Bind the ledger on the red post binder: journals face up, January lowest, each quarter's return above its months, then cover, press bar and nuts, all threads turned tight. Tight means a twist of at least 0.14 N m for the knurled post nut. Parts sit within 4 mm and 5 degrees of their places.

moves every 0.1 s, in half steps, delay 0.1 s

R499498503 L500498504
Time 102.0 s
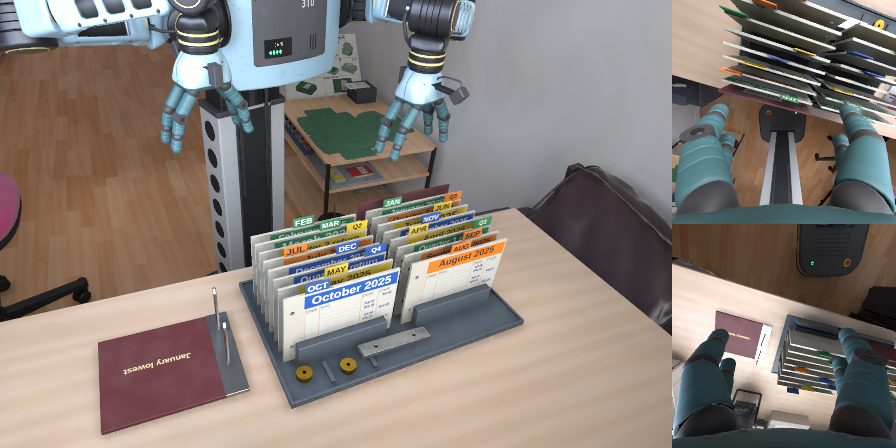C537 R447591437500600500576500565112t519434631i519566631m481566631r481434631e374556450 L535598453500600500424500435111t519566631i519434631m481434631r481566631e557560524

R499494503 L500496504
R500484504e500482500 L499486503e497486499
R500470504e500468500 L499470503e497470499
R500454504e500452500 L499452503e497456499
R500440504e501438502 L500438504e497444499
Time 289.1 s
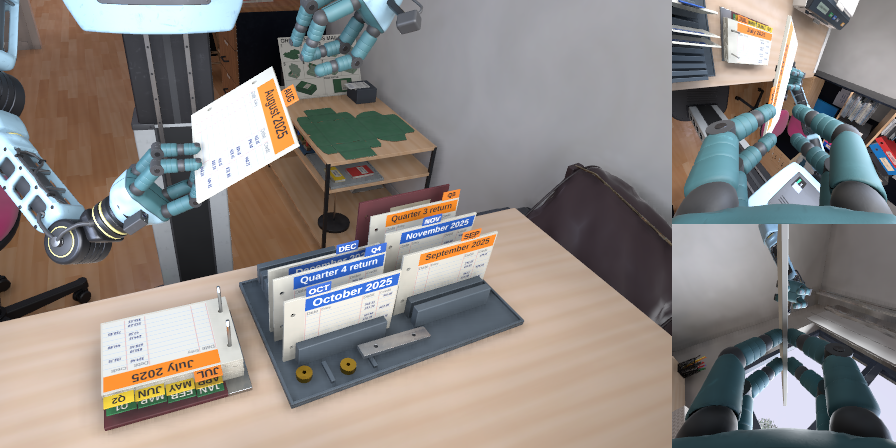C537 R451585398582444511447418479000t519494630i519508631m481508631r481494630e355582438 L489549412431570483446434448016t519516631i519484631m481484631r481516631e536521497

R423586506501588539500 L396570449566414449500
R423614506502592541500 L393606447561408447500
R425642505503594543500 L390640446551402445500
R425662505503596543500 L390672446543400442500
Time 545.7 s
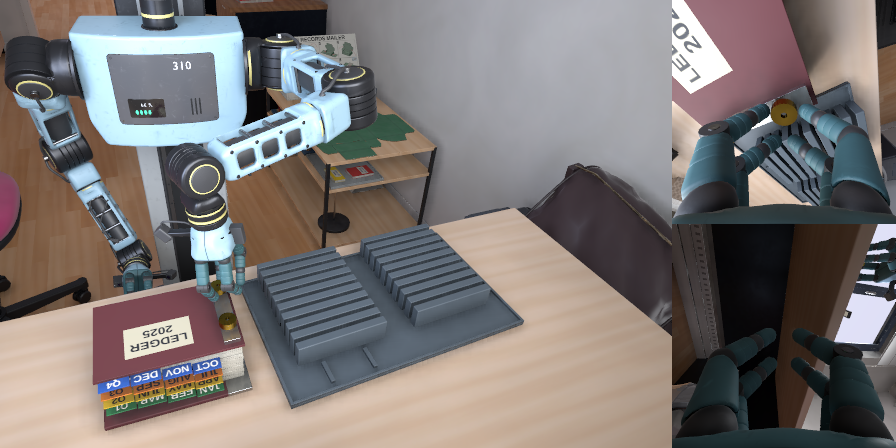C537 R398703442539487409508402518016t519484631i519517631m481516631r481484631e341646513 L458645401514599499507500600033t519525631i519476631m481487629r481515629e505580453

Lr500509501
Lm500494501r500505501
Lr500503501
L501496502r500502501
L500494500
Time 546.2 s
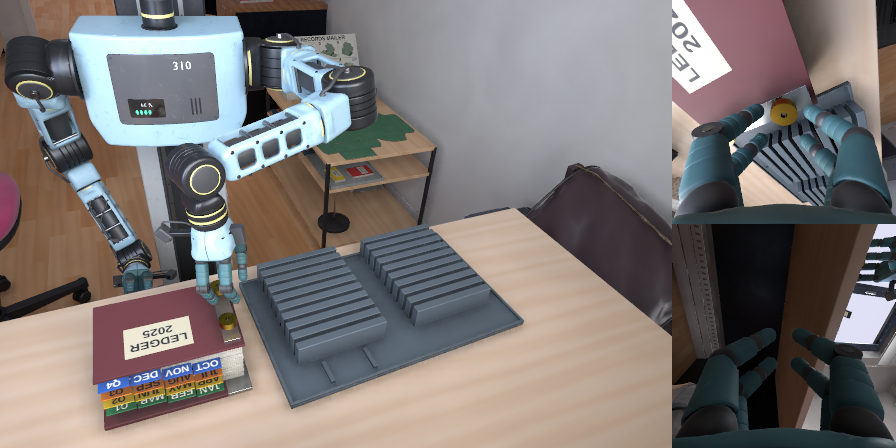C537 R398703442539487409508402518016t519484631i519517631m481516631r481484631e341646513 L458645401514599499507500600040t518528631i519471631m481473631r481526631e505580454

L498478501r500501500
L498456501
L500432509
L501418521
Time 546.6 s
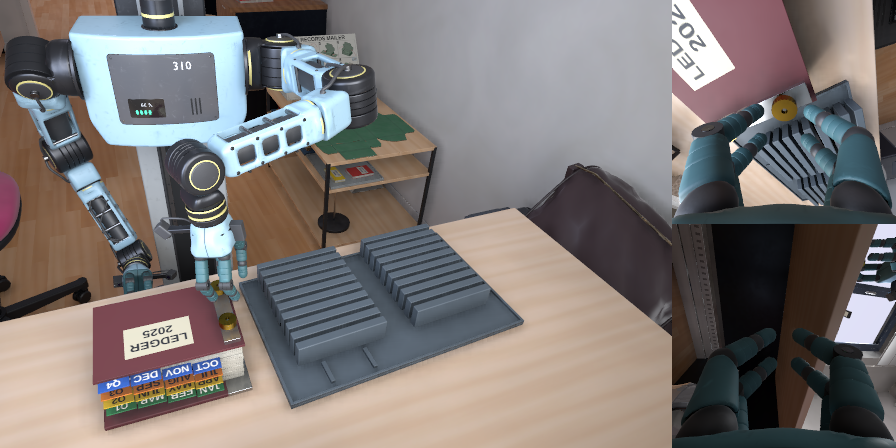C537 R398703442539487409508402518016t519484631i519517631m481516631r481484631e341646513 L458642401514599499507500600040t518528631i519471631m481473631r481528631e505579454

L503416547
L504426578
L508440605
L508448625
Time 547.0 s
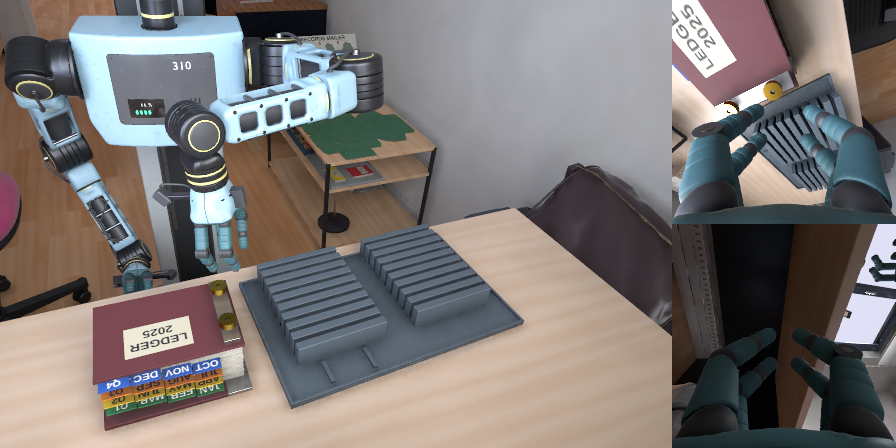C537 R398703442539487409508402518016t519484631i519517631m481516631r481484631e341646513 L458629407514599498507501600040t518528631i519471631m481473631r481528631e509573457

L509456622e550474554
L507466603
L504476573
L501488544
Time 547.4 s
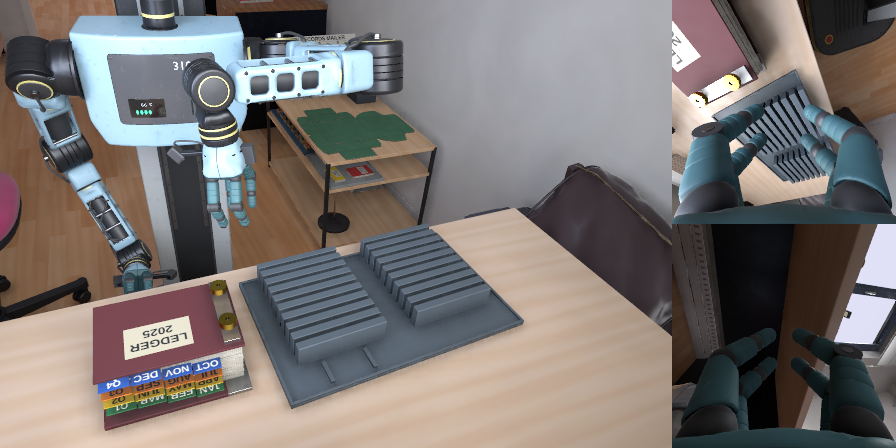C537 R398703442539486409508402518016t519484631i519517631m481516631r481484631e341646513 L460621426514599498507501600040t518528631i519472631m481473631r481528631e517569466

hold
L500498509
hold
hold
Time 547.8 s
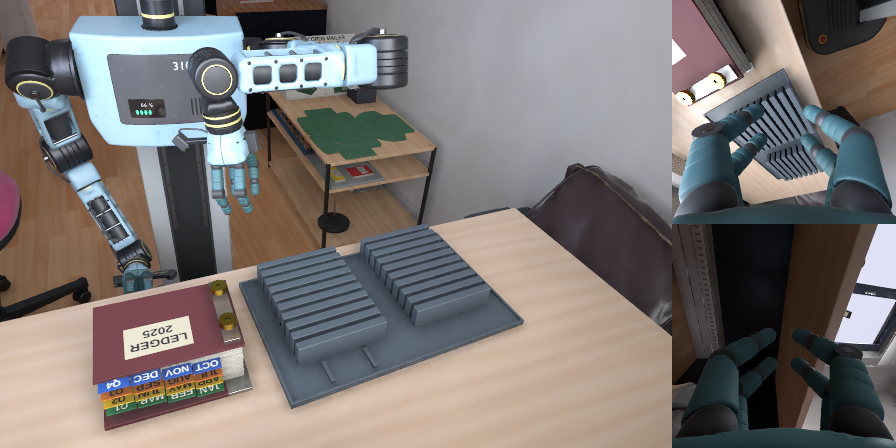C537 R398703442539487409508402518016t519484631i519517631m481516631r481484631e341646513 L460620431514599499507500600040t518528631i519472631m481473631r481528631e519568468

hold
hold
hold
L499500503
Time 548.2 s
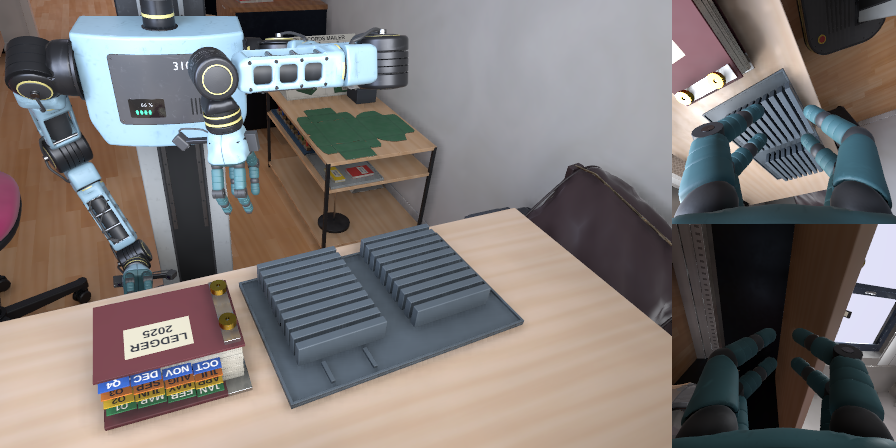C537 R398703442539487409508402518016t519484631i519517631m481516631r481484631e341646513 L460620431514599499507500600040t518528631i519472631m481473631r481528631e519568468

hold
hold
hold
hold
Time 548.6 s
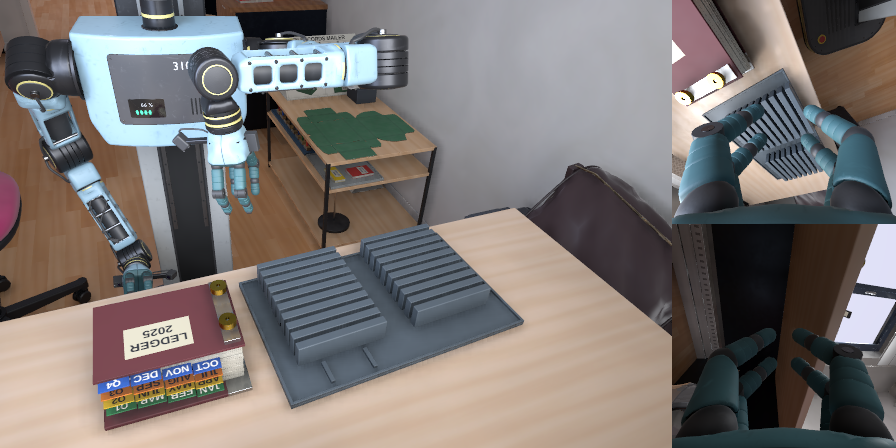C537 R398703442539487409508402518016t519484631i519517631m481516631r481484631e341646513 L460620431514599499507500600040t518528631i519472631m481473631r481528631e519568468

done
